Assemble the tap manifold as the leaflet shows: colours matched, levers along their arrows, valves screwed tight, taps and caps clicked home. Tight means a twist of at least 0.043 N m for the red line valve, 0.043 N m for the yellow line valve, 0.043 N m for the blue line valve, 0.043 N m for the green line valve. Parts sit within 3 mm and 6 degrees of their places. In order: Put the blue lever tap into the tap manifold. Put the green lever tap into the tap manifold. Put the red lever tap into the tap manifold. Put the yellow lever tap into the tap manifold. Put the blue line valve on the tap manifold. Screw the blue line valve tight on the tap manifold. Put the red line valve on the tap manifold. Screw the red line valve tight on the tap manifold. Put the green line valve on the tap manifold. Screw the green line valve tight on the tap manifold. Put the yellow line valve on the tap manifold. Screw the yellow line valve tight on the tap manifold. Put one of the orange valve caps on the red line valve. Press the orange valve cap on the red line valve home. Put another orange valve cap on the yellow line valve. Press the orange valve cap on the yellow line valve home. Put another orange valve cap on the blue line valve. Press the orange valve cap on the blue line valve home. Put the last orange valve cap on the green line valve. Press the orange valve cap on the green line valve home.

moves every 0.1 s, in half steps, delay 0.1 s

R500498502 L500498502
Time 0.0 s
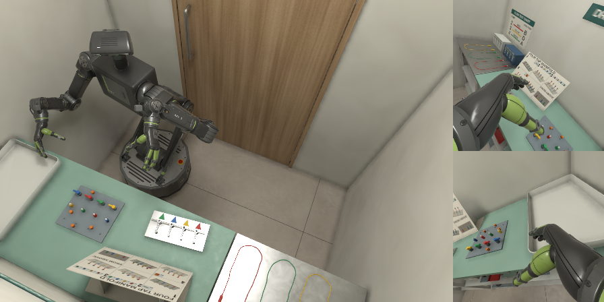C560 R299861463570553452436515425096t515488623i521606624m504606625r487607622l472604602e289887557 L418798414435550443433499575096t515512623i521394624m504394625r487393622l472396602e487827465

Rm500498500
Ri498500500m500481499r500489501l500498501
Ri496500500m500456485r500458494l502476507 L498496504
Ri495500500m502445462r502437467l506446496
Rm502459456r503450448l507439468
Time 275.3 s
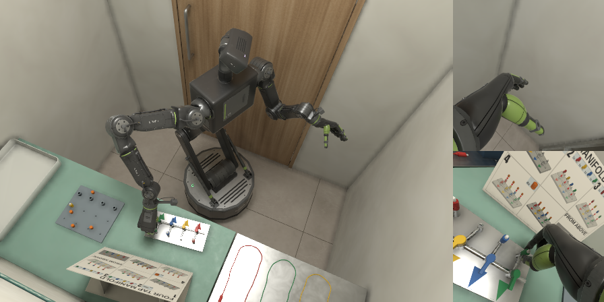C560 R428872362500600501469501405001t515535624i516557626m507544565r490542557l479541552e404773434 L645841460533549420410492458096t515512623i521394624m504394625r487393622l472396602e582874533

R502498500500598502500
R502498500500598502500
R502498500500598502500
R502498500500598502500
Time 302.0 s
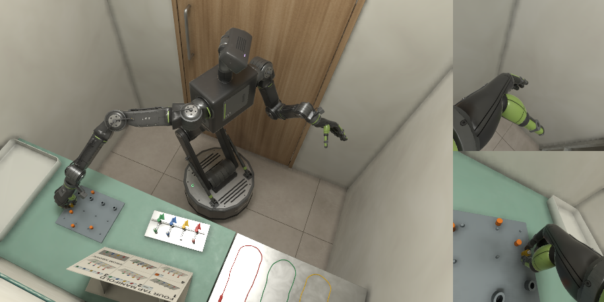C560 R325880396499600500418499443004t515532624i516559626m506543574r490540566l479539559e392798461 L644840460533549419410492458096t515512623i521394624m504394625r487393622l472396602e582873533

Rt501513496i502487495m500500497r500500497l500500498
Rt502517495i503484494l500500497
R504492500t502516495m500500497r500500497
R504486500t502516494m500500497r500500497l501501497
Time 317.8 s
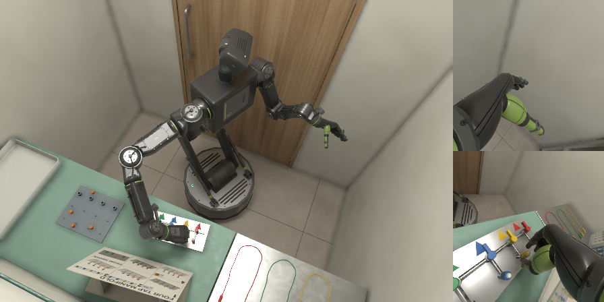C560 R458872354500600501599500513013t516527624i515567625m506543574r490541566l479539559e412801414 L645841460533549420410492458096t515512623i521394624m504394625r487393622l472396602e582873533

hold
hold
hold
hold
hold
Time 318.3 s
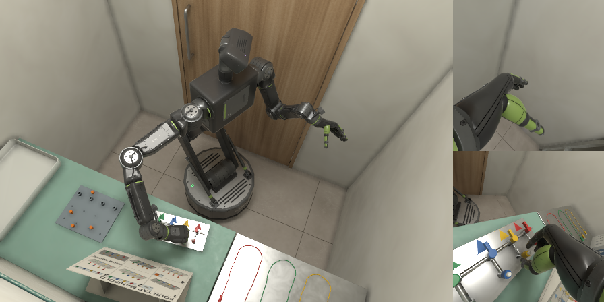C560 R458872354500600501599500515013t516527624i515567625m506543574r490541566l479539559e412801414 L645841460533549420410492458096t515512623i521394624m504394625r487393622l472396602e582873533

R498498500
R498498498
R500498500500498500500
R500498502
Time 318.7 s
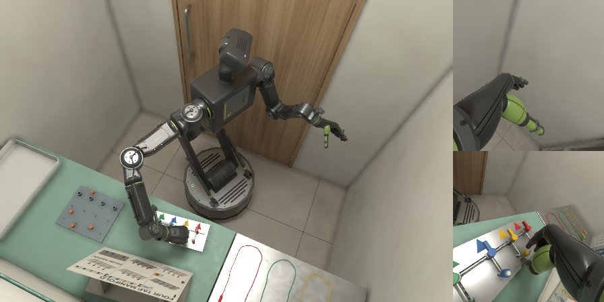C560 R458872354500600501599500515013t516527624i515567625m506543574r490541566l479539559e412801414 L645841460533549420410492458096t515512623i521394624m504394625r487393622l472396602e582873533

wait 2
Rt499504500i500496500
hold
Rt499504500i500496500
R498496502t500504500i500496500
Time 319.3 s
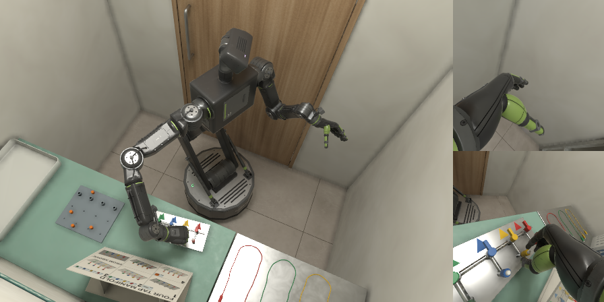C560 R458872354500600501599500516009t515530624i515564625m506543574r490541566l479539559e413801413 L645841460533549420410492458096t515512623i521394624m504394625r487393622l472396602e582873533

Ri500496500
Rt500504500i500496500
Rt500504500
Rt501500500i500499500
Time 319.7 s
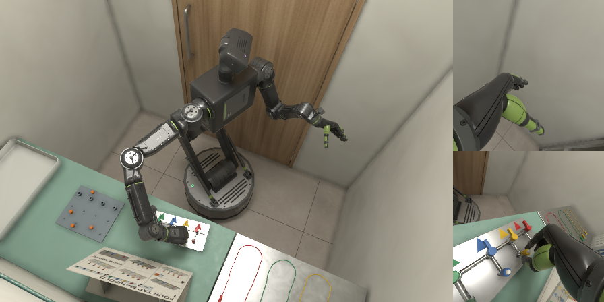C560 R457872354500600501599500516003t515534624i515560626m506544574r490541566l479539559e413801413 L645841460533549420410491458096t515512623i521394624m504394625r487393622l472396602e582873533

Rt501506498i501493498m500500499r500500499
Rt501512496i502486495m500500497r500500497l500500498
R500498504500508500500t501516494i503483493l501500497
R500498504500540502500m500500497r500500497
R500498504500576502500t502516494i503484494m500500497r500500497l501501497
R500498504498590500500m500500497r500500497
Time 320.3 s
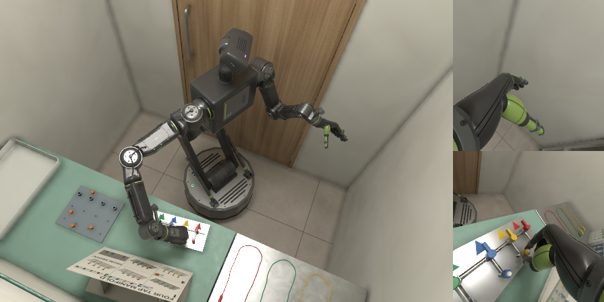C560 R458872354500600501600500503001t515535624i516558625m507544571r490541563l479539557e410800416 L645841460533549420410491458096t515512623i521394624m504394625r487393622l472396602e582873533

R498498502498588500500m500500497r500500497l500500498e464488553
R500498502498578500500t503516495m500500497r500500497l500500498
R500498502498564500500
R500498502500554500500m500500497r500501497l500501498
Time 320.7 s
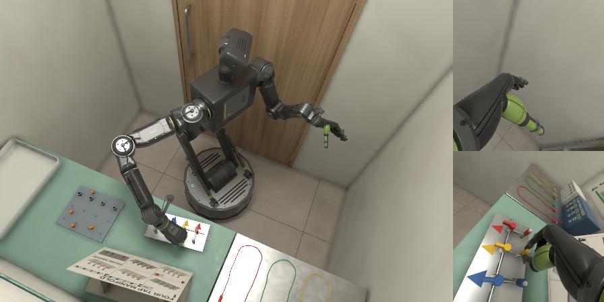C560 R457872354500600500583501444001t514535624i517559625m507544567r490540560l479539554e403797427 L645841460533549420410492458096t515512623i521394624m504394625r487393622l472396602e582873533

R500498502500552500500
R500498502500552500500m500500497
R500498504500552500500m500501498r499501499l500501499e498500504
R500498502498552500500e496524504
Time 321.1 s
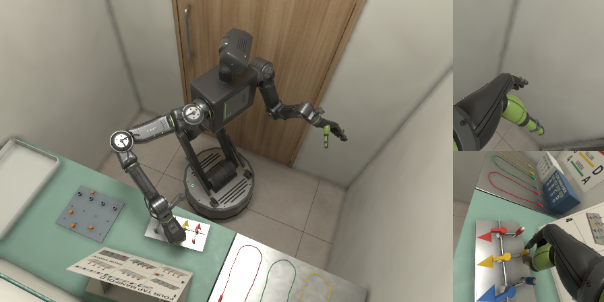C560 R457872354500600500555501417001t515535624i517558625m507544564r490541557l479540552e402793429 L645841460533549420410492458096t515512623i521394624m504394625r487393622l472396602e582873533

R500500502498558500500e496534502
R500498502500572500500r500501499l500501499e504536488 Le502500498
R500498500500588500500
R500498500498596500500
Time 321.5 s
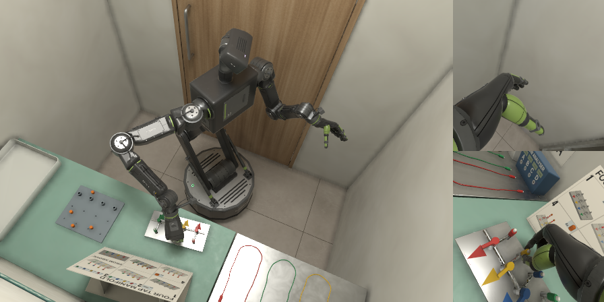C560 R457872354500600501514501401001t515536624i517559625m507545563r490542556l478541551e401799429 L645841460533549420410491458096t515512623i521394624m504394625r487393622l472396602e582874533

R500498500498598500500
R500498500500598502500
R500498500500602502500
R500498500500600500500t504517494
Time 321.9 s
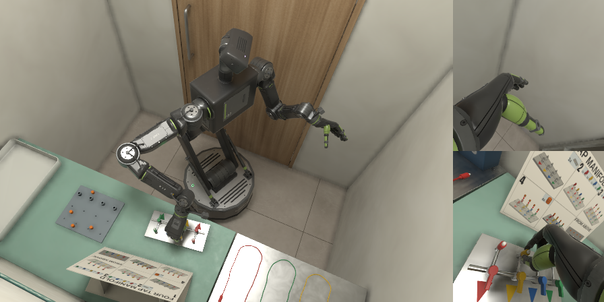C560 R457872354500600500445500416002t514535624i517558625m507545563r490543556l478542550e410801416 L645841460533549420410492458096t515512623i521394624m504394625r487393622l472396602e582874533

R500498502500598500500
R500498502502596500500e564502444
R500498502502586500500
R500498502500556500500
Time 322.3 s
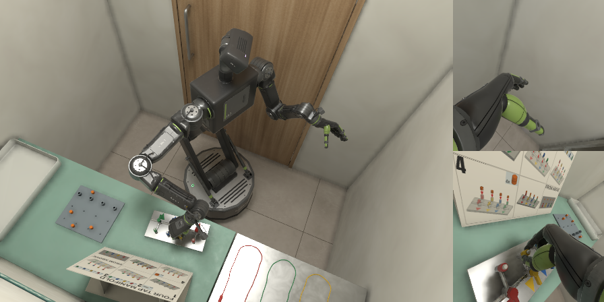C560 R457872354499600500404499473002t514534624i517557625m507545563r490543556l478542550e423802404 L645841460533549420410492458096t515512623i521394624m504394625r487393622l472396602e582873533

R500498502500526500500
R500498502502510500500
R498498500502504500500
Rt506517494i502486495
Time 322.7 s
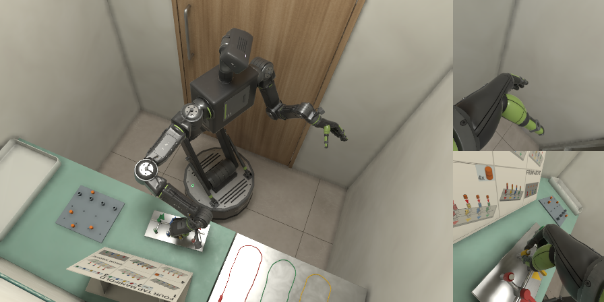C560 R458872355498600500400498500002t514534624i517557625m507545563r490543556l478542550e428803401 L645841460533549420410491458096t515512623i521394624m504394625r487393622l472396602e582873533

hold
hold
R500496502t504513496i501489496
R500494502502500498500t501505499i500496499
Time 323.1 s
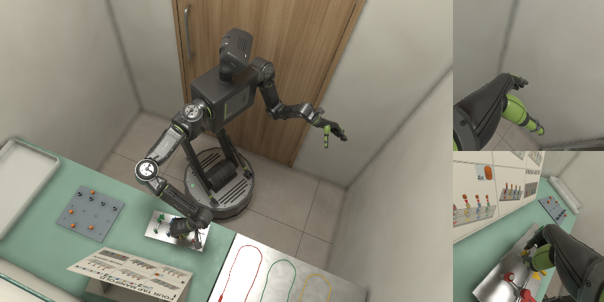C560 R458872355498600500400498501002t515534624i517558625m507545563r490543556l478542550e428803400 L645841460533549420410491458096t515512623i521394624m504394625r487393622l472396602e582873533

Rt499499500i500501500
R500498502502492500500t499497500i500503500
R500498502500460500500t500496500i500505500
R500498502500424498500t501494500i499508500m500498503r500500503l500498504
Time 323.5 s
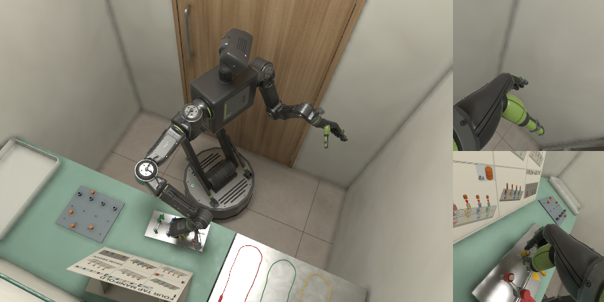C560 R457872354498600501400498498005t514532625i516559625m507545563r490543556l478542550e428802400 L645841460533549420410492458096t515512623i521394624m504394625r487393622l472396602e582873533

R500498504502406498500t501495500i499506500m500497505r500499504l500499503
R500498504502404500500t501498500m500500506r500498507l501498506
R502498502500404500500m500500504r500499504l501499502
R502498502500404498500r500501503l500500502e440494566
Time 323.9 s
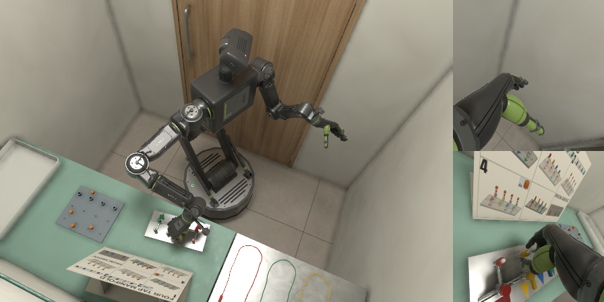C560 R457872354498600502420500440013t515527625i515567625m507543568r490541560l478540554e417802409 L645841460533549419410492458096t515512623i521394624m504394625r487393622l472396602e582873533

R502498502500402498500m500500502r500500502l500500502
R502498504500404498500m500500502r500500502e450498570 Le502500498
R500496504500402498500
R502498502500404498500m499500502r500500501l500500502
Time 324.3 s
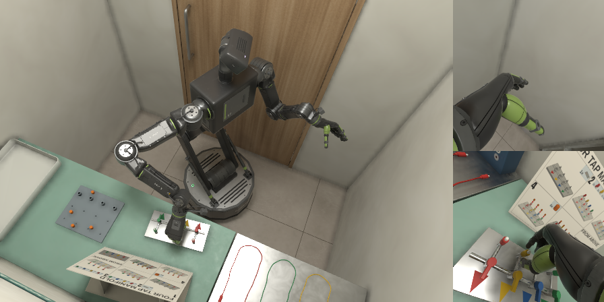C560 R457872354498600501480501402013t515527625i515567625m507543571r490541564l478540557e405800423 L645841460533549420410492458096t515512623i521394624m504394625r487393622l472396602e582874533

R500498502500420498500m499500502r500499501e487474526
R500498500500436498500m500500502e498464508
R502496500500444498500m500501502r500499501l501500501
R502498502500446498500
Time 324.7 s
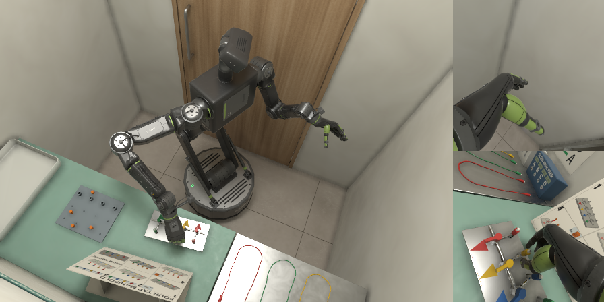C560 R457872354498600501539501408013t515527625i515567625m506543573r490540565l478540559e401795429 L645840460533549419410492458096t515512623i521394624m504394625r487393622l472396602e582873533

R500496500500446498500
R498498500500446500500
R502496502500446500500
R502496504500436498500
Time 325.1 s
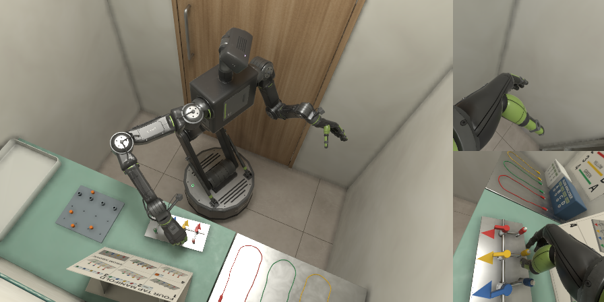C560 R457872354499600501568501427013t515527625i515567625m506544574r490540566l479539560e402795428 L645841460533549420410492458096t515512623i521394624m504394625r487393622l472396602e582873533

R502496502500426498500
R504496502500422498500
R502498502500418500500
R502498502500430500500
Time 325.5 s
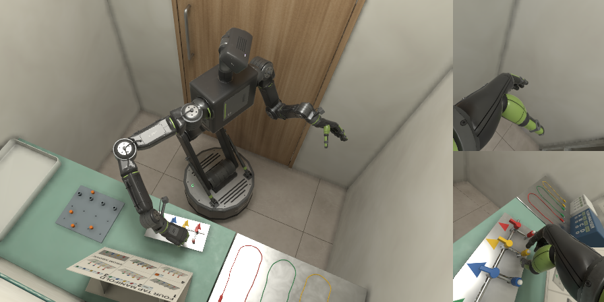C560 R457872354499600501595501467013t515527625i515567625m506544574r490540566l479539560e406799421 L645841460533549419410492458096t515512623i521394624m504394625r487393622l472396602e582873533

R502496502500458500500
R500496504500482500500
R498498504500494500500
hold
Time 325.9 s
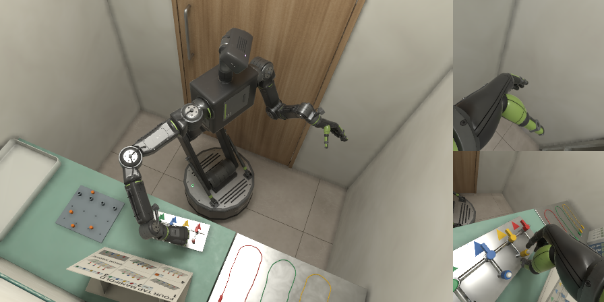C560 R458872354500600500600500509013t515527625i515567625m506544574r490540566l479539560e411800415 L645841460533549420410491458096t515512623i521394624m504394625r487393622l472396602e582873533

hold
hold
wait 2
Rt500506500i500495500
R500496504
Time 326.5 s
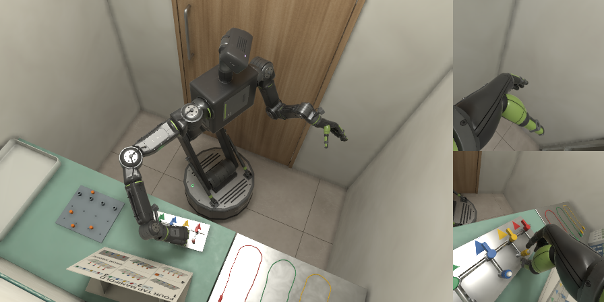C560 R458872354500600501600500510013t515527625i515567625m506544574r490540566l479539560e412800414 L645841460533549420410492458096t515512623i521394624m504394625r487393622l472396602e582873533

Ri500495500
R502496504t500505500i500495500
Rt500505500i500495500
Rt500500499i500494500
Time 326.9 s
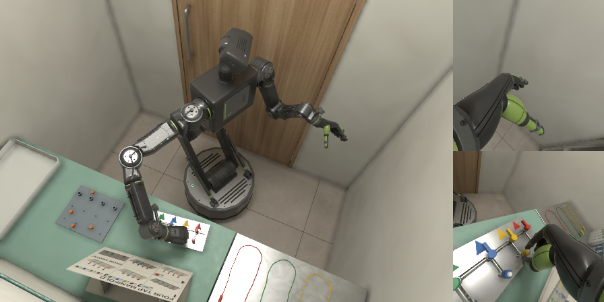C560 R458872354500600501600500510005t515532625i515562626m506544574r490540566l479539560e412800414 L645841460533549420410492458096t515512623i521394624m504394625r487393622l472396602e582873533

Rt500503499i500498499
Rt501509497i501493497m500500499r500500499l500500499
Rt502517495i502488495m500500497r500500497l500500497
Rt502520493i503484494
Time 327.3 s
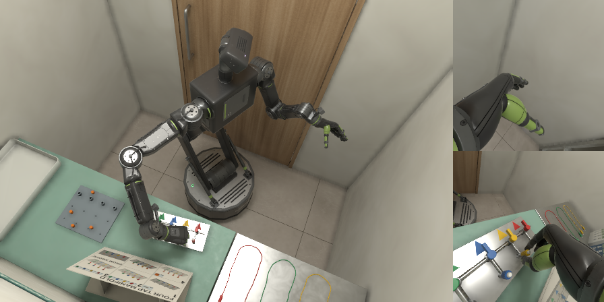C560 R458872354500600501600500510003t515533625i516558625m506544574r490540566l479539560e412800414 L645841460533549420410491458096t515512623i521394624m504394625r487393622l472396602e582873533

R500496504498518500500m500500497r500500497l501500497
R500498504498556500500m500500497r500500497l501501498
R500498504500582500500m500500497l501501498
R500498502500586500500t503518494i502484494m500500497r500500497l500500498
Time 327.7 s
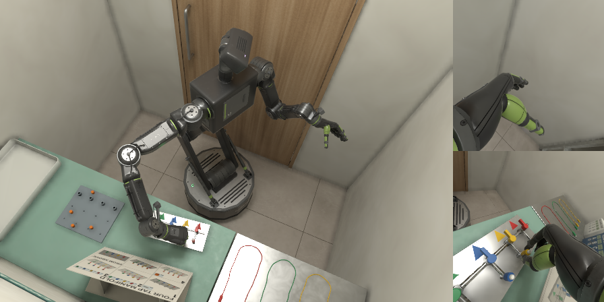C560 R458872354499600500600501491001t514535624i517558625m506544570r490540562l479540556e408799418 L645841460533549420410492458096t515512623i521394624m504394625r487393622l472396602e582873533

R500498502500582500500
R500498502498570500500m500500497r500501497l500500498
R500498502498558500500
R500498502500552500500t504518494m500500497r500501498l500501498
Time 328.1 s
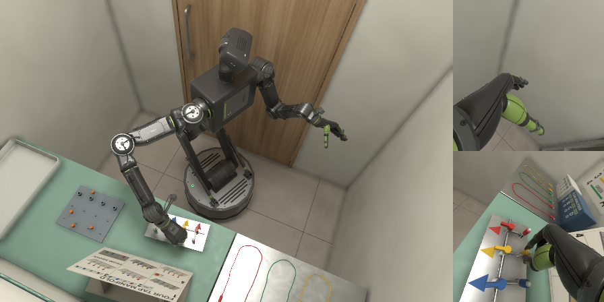C560 R457872354499600500578501438001t514535624i516558625m506544567r490540559l479540554e403795427 L645841460533549420410492458096t515512623i521394624m504394625r487393622l472396602e582873533

R500498502500550500500
R500498502500554500500m500501497r499501499l500501498e498504504
R500498502500556500500e492526510
R500498502500556500500e494538504
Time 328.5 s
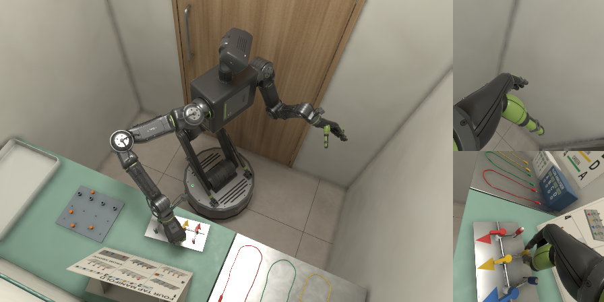C560 R458872354499600501549501413001t514535624i516558625m506545564r490541557l478541552e402792428 L645841460533549420410492458096t515512623i521394624m504394625r487393622l472396602e582873533

R500498502500562500500r500502499
R500498500498576500500
R500498502498588500500
R500496502498594500500
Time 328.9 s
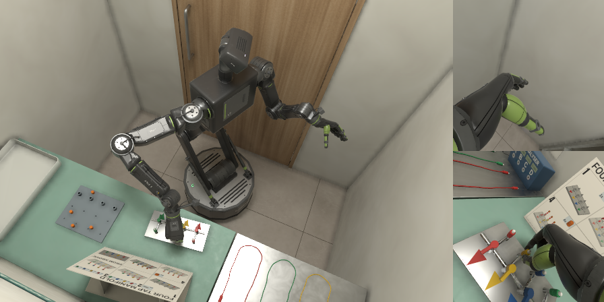C560 R458873354500600501504501400002t514535624i516558625m506545563r490543556l478542551e403797427 L645841460533549420410492458096t515512623i521394624m504394625r487393622l472396602e582873533

R500498500500598500500
R500498500500600500500
R500496502500602502500
R500498502502600502500
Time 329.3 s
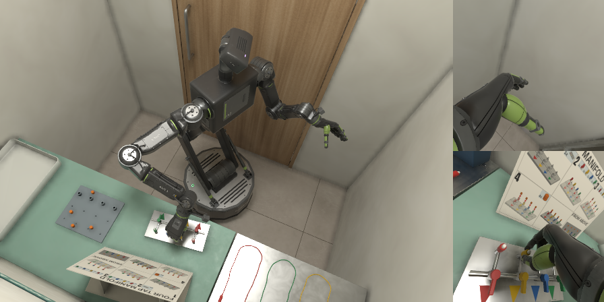C560 R458873354500600500438500422002t514535624i516558625m506545563r490543556l478542551e412800414 L645841460533549420410492458096t515512623i521394624m504394625r487393622l472396602e582873533

R500498502502598500500
R500498504500594500500e557506454
R500496504500582500500t505518494
R500496502500550500500
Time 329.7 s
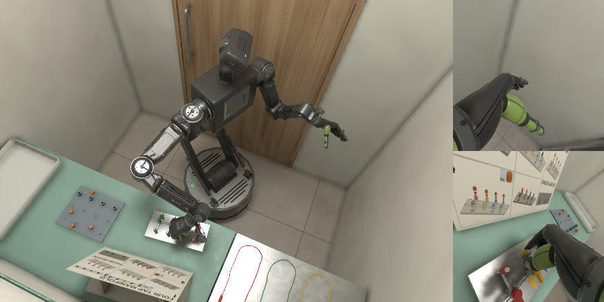C560 R458873354499600500402499482002t514535624i516558625m506545563r490543556l478542551e425803403 L645841460533549420410491458096t515512623i521394624m504394625r487393622l472396602e582873533

R500498502500522500500
hold
hold
hold
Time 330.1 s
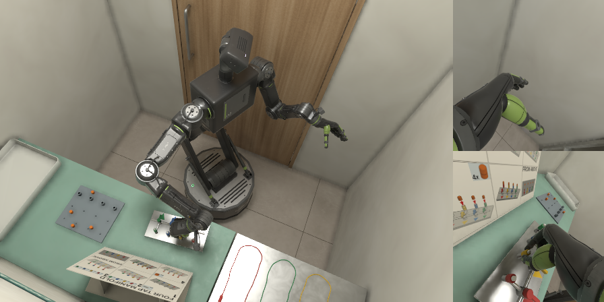C560 R458873354499600500400499506002t514535624i516558625m506545563r490543556l478542551e429803400 L645841460533549420410491458096t515512623i521394624m504394625r487393622l472396602e582873533

R500494502t504517495i502486495
R500494504t502508498i501494498
Rt500499500i500501500
R500496504502492500500t500497500i500502500
R500496502502458500500t500496500i499504500
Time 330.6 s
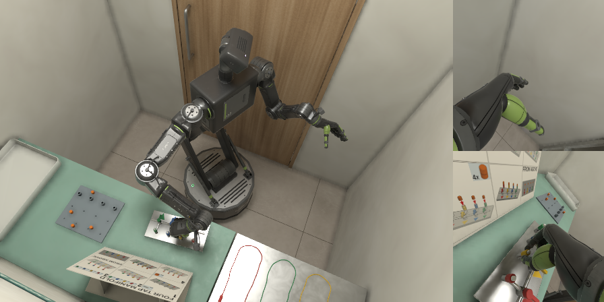C560 R458873354499600500400499505004t514533625i516559626m506545563r490543556l478542551e428803400 L645841460533549420410492458096t515512623i521394624m504394625r487393622l472396602e582873533

R500498502500422500500t500493500i499508500m500500502r500499502l500499501
R498498504500404500500t500495500m500499507r500500504l500498505
R500498504500402500500t501497500i500504500m500499505r500499504l500499504
R502498502500402500500m500499507r500497505l501498504e440492558
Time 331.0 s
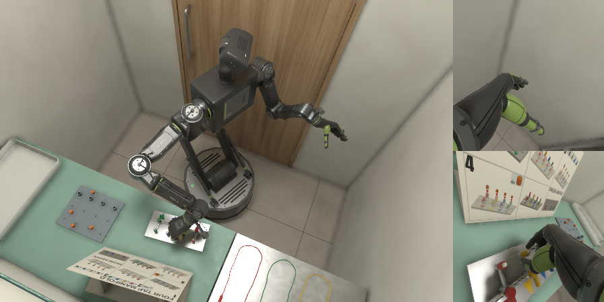C560 R457873354499600501413499451014t514527625i515567626m506544567r490543559l478540554e421802406 L645841460533549419410492458096t515512623i521394624m504394625r487393622l472396602e582873533

R502498502500402498500m500500505r500497504l501499504
R502496502500400498500m500500505r500499504l501500504e440494572 Le502502498
R500496502500400498500r500501503
R502498502500400498500r500500502
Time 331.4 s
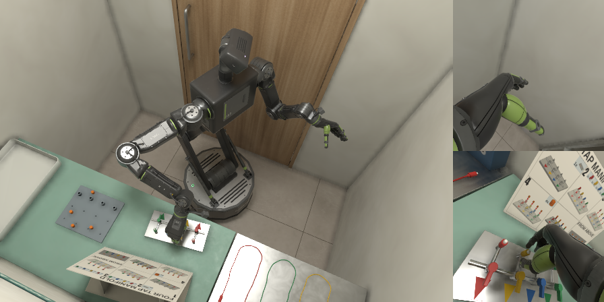C560 R458873354499600501469501405014t515526625i515567626m507544573r490540564l479539558e408800419 L645841460533549419410492458096t515512623i521394624m504394625r487393622l472396602e582873533

R500500504500404500500l500500501
R500496502498422498500m500500501r500500501e485474530
R500496500498438498500e496466512
R502498500500446498500e504464498
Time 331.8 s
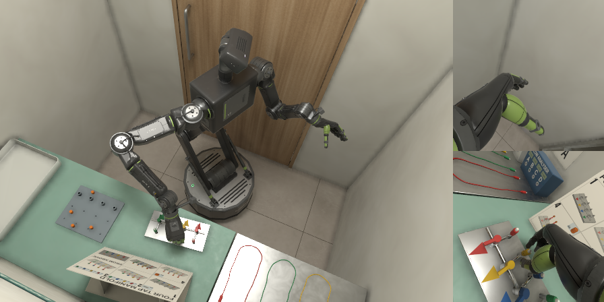C560 R457873354499600500532501405014t515526625i515567626m507544574r490540566l479539560e402796429 L645841460533549419410492458096t515512623i521394624m504394625r487393622l472396602e582873533

R500498502500448498500
R500496500500450500500
R500496500500450500500
R502498502500450500500
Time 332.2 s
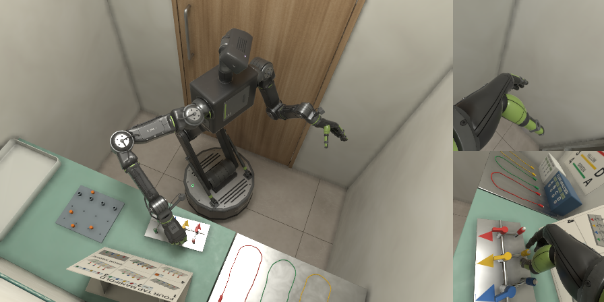C560 R457873354499600500565501424014t515526625i515567626m507544574r490540566l479539560e402792428 L645841460533549420410492458096t515512623i521394624m504394625r487393622l472396602e582874533

R502498504500444500500
R502498504500432500500
R502496502500422498500
R504496502500416498500
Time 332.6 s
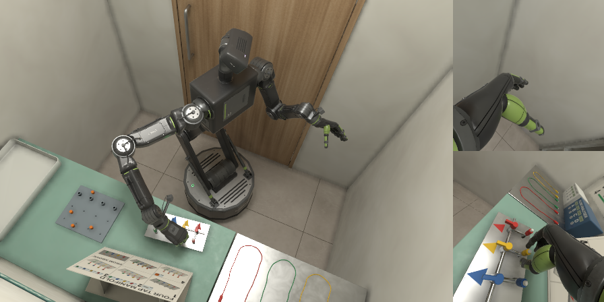C560 R457873354499600500591501460014t515526625i515567626m507544574r490540566l479539560e404796425 L645841460533549419410492458096t515512623i521394624m504394625r487393622l472396602e582874533

R502496502500416500500
R502496502500440500500
R502496502500470500500
R500498504500488500500
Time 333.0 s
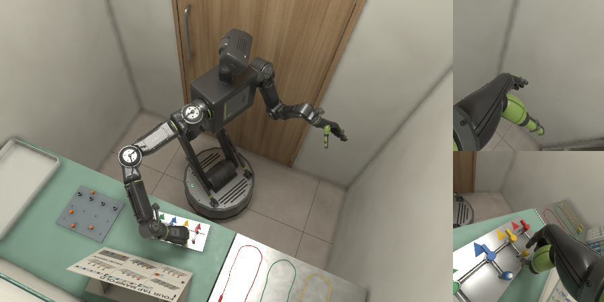C560 R458873354500600500600500508014t515526625i515567626m507544574r490540566l479539560e411800415 L645841460533549420410492458096t515512623i521394624m504394625r487393622l472396602e582874533

hold
hold
hold
hold
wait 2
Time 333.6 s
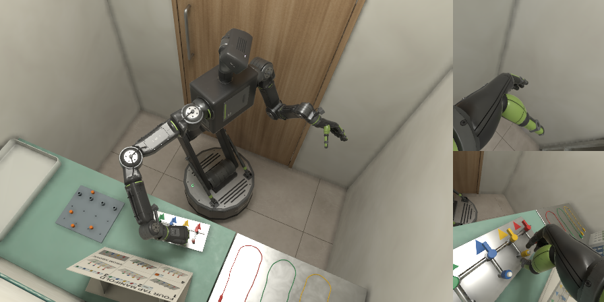C560 R458873354500600500599500512014t515526625i515567626m507544574r490540566l479539560e412801414 L645841460533549420410492458096t515512623i521394624m504394625r487393622l472396602e582874533

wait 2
R498498502t500507500i500495500
hold
Ri500494500
R500496504t500506500i501494500
Rt500506500i501494500
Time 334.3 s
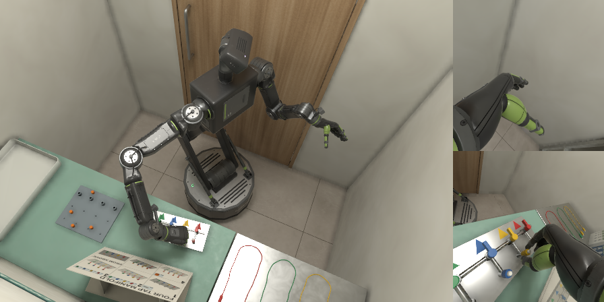C560 R458873354500600500599500511006t515533625i515562626m507544574r490540566l479539560e412801414 L645841460533549420410492458096t515512623i521394624m504394625r487393622l472396602e582874533

Rt500501500
Rt501507497i501493497m500500499r500500499l500500499
Rt502514495i502487495m500500497r500500497l500500497
Rt502519493i503483493l501500497
